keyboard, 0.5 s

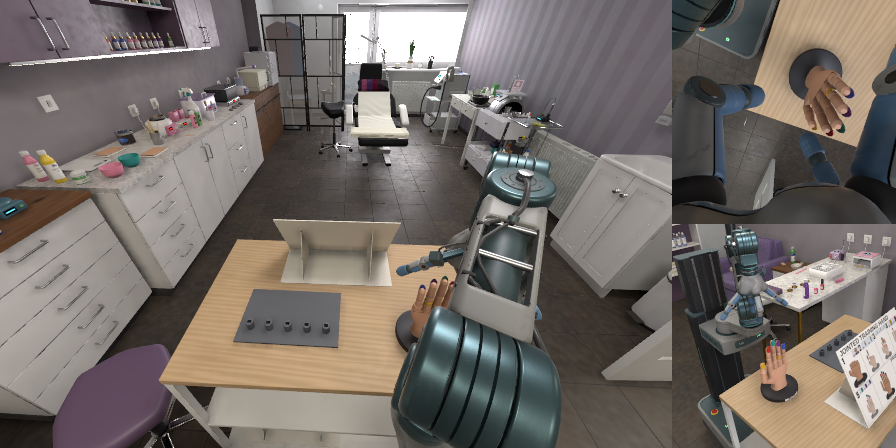R 255 427 334, 0 100 0, 43 0 90, 59, tips 0 -40 157, 124 0 139, 0 39 157, -124 0 138. Base. Camera 753, 0 59 81, 100 0 0

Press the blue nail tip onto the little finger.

esc
